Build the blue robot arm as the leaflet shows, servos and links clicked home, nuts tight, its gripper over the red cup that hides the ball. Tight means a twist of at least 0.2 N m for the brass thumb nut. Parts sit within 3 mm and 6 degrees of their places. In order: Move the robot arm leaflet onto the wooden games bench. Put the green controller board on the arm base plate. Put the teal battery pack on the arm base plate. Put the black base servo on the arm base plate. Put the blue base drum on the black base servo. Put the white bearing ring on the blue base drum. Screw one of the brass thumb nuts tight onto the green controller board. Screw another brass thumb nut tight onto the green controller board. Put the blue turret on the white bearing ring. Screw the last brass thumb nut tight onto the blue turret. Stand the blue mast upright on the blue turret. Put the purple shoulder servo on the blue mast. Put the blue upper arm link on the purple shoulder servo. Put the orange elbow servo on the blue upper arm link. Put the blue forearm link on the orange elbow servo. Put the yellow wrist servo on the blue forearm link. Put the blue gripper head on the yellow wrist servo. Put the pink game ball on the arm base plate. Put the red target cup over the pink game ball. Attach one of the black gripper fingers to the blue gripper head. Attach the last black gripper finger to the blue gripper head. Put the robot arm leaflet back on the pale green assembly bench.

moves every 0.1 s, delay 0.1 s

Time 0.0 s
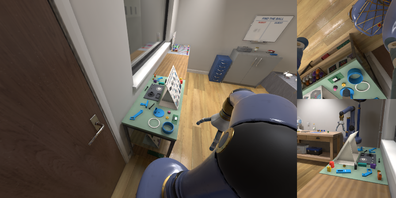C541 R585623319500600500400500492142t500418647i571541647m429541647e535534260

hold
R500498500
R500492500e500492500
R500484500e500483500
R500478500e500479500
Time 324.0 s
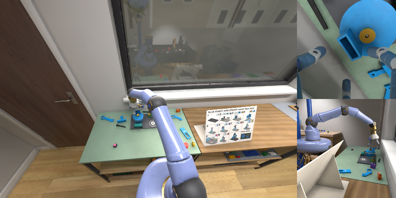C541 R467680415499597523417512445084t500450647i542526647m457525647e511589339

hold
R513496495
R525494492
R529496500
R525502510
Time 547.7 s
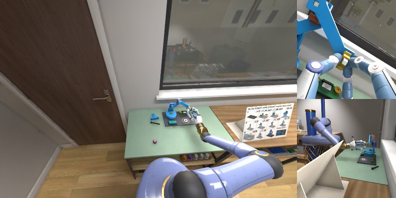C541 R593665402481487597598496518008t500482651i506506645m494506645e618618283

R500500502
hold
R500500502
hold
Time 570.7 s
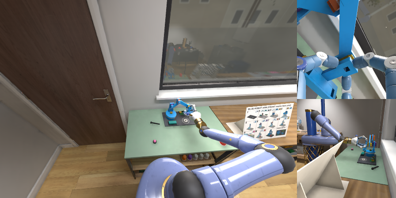C541 R592664405490510599586451514029t500476632i518509632m480511632e616603285

R500500500500500500500m512489490
R500500500500500500500
R499500501
hold
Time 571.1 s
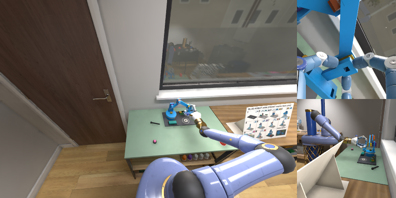C541 R592664405490510599585450514029t500476632i518510631m480511632e616603285

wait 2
R499500501500500499500t500508495i496498499m510491492
R499500500t500503498i498499499m504496497
R499500499t500499500i501500500m500501500
R499500498i501500500m499501500
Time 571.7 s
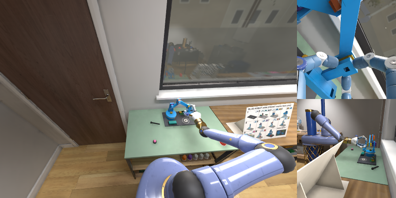C541 R592664404490510599585449514029t500476632i518510631m480511632e616603285

R499500498t500498500i502501500m498501500
R500500498t500497500i502501500m498501500
R500500498t500495500i506503500m496502500
Rt500493502i508505502m493504502
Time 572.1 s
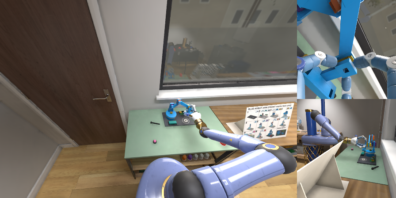C541 R592664403490510599585449514034t500473632i520511631m478513632e616602284

Rm495503502
R500500500i505503502
hold
Rm499501500
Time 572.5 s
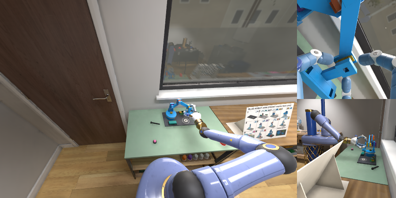C541 R591664403490510599585449514049t500467634i528516633m472516634e616602284

R500500498
R501500489
R502499480
R502499477e504498479
R502499480e503499482
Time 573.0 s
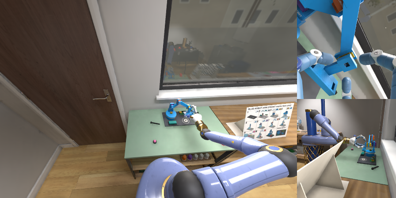C541 R592664398490510599585449514050t500467634i529516634m471516634e616601281

R501500489
R500500496
hold
hold
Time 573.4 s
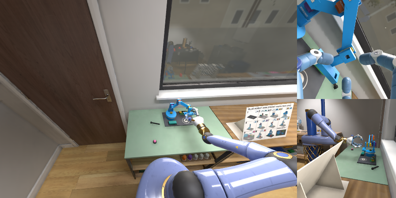C541 R592664393490510599585449514050t500467634i529516634m471517634e617600276

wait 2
Rt500494505i505503505m495503505
Rt500482512i518511513m482511513
Rt500463513i530518513m470517513
Rt500463507i534520507m466520507
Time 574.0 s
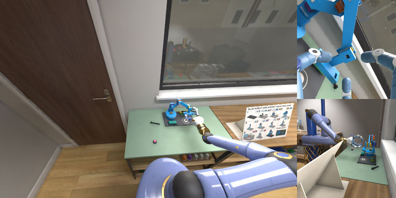C541 R592664393490510599585449514066t500459640i535520640m465521640e617600276

Ri522513501m478512501
Rt500486498i513507498m487507498
Ri505503499
hold
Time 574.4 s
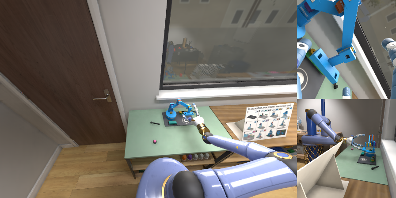C541 R592664393490510599585449514141t500422647i568539647m432539647e617600276

Rm499501500
R500499500499499501500t500506500i497499500m503499500
R500497498495497507500t500513500i492496500m508496500
R500494495490494513500t500512500i490494500m510494500
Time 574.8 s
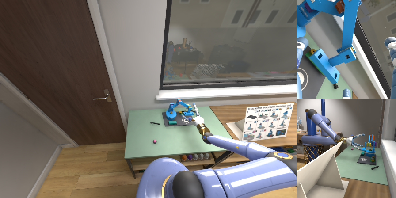C541 R592664393489511599585450515142t500420647i570541647m430541647e617600276

R501491493485493518500t500509500i491494500m510494500
R501491492482493521500t500506500i491494500m510494500
R501492493479495521500t500504500i491495500m510494500
R502494494477497521500t500504500i491495500m510494500e477451520
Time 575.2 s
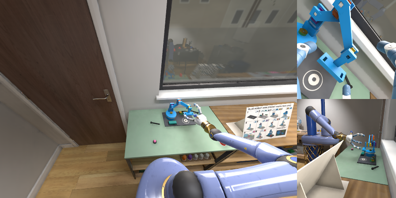C541 R592661390476526594593477530117t500434647i558533647m443533647e616593270

R501494495476499522500t500506500i491495500m510494500e462437543
R499491496473501524500t500507500i491495500m510494500e455442547
R500489497470505525500t500508500i491495500m509495500e456457542
R500489499468509524500t500508500i496498500m504498500
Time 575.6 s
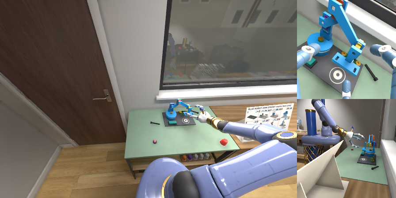C541 R593659387463547580593520531094t500441647i547527647m455526647e602570282

R499489503467512522500t500508500i496498500m503498500
R498490506466516519500t500508500i496498500
R498491508467520516500t500501500i494496499m506497499
R498492509467523512500t500510498i482489496m517490496
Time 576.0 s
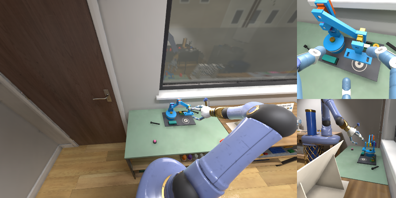C541 R593655387457568560582557496079t500451647i541524647m460523647e586560297

R497493510468525508500t500501500i499499500m501500500
R496494511470527504500t500502500i505503501m495503501
R496494511471529500500
R496494511472530496500
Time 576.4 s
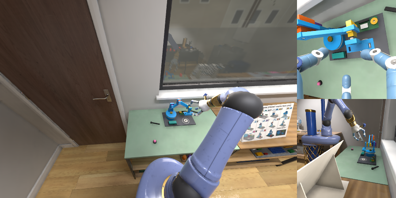C541 R593652391465585539562552441067t500455647i535520646m466520646e573558309

R496495512474529493500m498501500
R496496512478526491500
R497497512482524490500
R497499510486520490500
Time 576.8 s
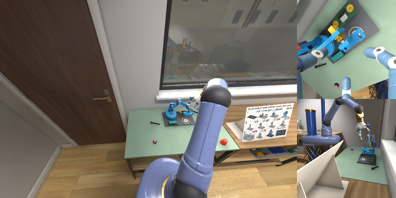C541 R592650395485598515531519407074t500455647i539522647m461522647e559562321

R497502509489516491500
R497508506493509494500
R498512503497504497500
R500508500
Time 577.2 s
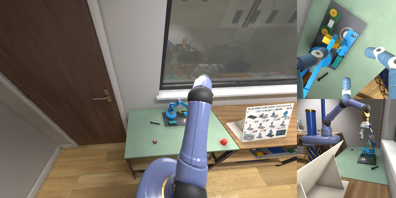C541 R592650398499600501509501400074t500455647i539523647m461522647e553569329

hold
hold
hold
Rt500482500i489493501m510494501
Rt500483501i492495503m508496503
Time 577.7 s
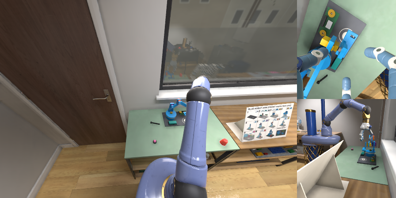C541 R592653398500600501508501400074t500454647i539522647m462522647e552569330

R500500500t500485500i491495502m508495502
Rt500490500i490494500m510494501
Rt500491500i488493499m511493499
Rt500492500i488493499m512493499
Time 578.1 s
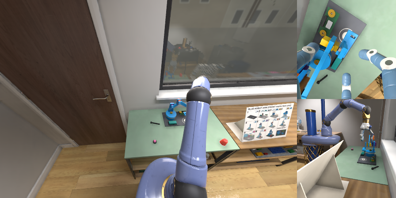C541 R592653398500600501508501400071t500436647i529516649m471517649e552569330

Rt500492500i488493498m512493498
Rt500493499i487493497m512493497
Ri487493496m512493496
Ri489494496m512493496
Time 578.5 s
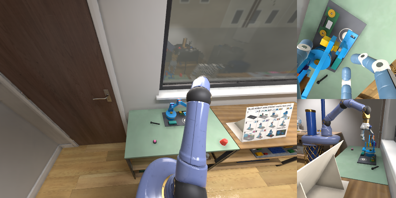C541 R592653398500600501508501400055t500425647i514508647m486508647e552569330

hold
hold
R502508500499500500500i496499498
R503516500m504499498
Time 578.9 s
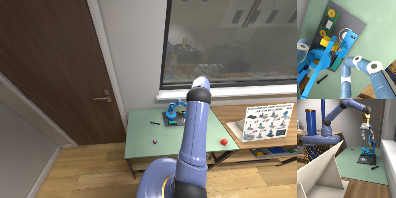C541 R592653398500600501508501400044t500423646i506502645m494502645e552569330

R502520500
R501518500500499500500
R500511503
R500506506
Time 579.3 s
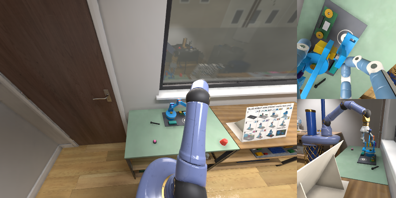C541 R593660399500600500508500400044t500423646i506502645m494502645e553573332

R499502504
R499500502
hold
hold
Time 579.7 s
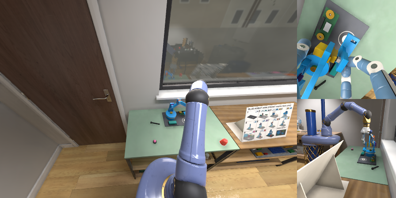C541 R592662400500600500509500400044t500423646i507502645m494503645e554575333

Rt500510501
Rt500515501
Rt500515501
Rt500513499
Rt500516499
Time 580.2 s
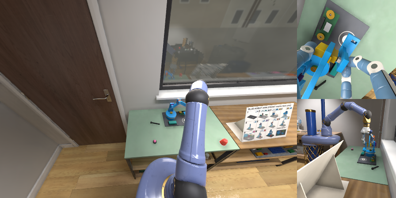C541 R592662400500600500509500400037t500434647i507503645m494503645e554575333

Rt500519498
Rt500523497i492493495m506494495
Rt500526496i489488492m510489492
Rt500527496i489485490m512485489
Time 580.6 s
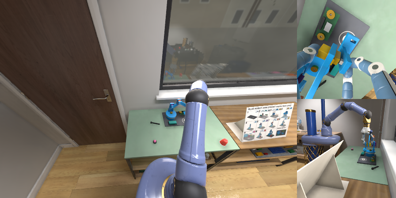C541 R592662400500600499509499400036t500441646i506507645m494507646e554575333

Rt500528497i490482489m511483489
Rt500525499i491480489
R501499499t500523500i491481488
hold
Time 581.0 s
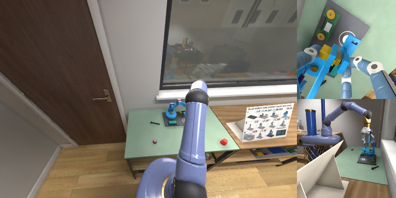C541 R592662400500600499509499400031t500443646i505503644m494503644e554575333

hold
hold
Rt500489500i495501499
Rt500485498i492501498
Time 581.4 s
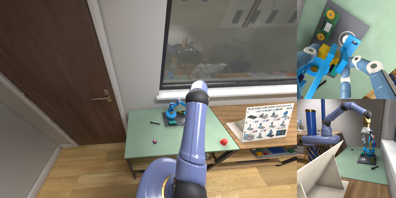C541 R592662400500600500509500400032t500440647i506501643m494501644e554575333

Rt500482497i491502498
Rt500483495i494500498
Rt500493499i498497498
Rt500503502i500496499
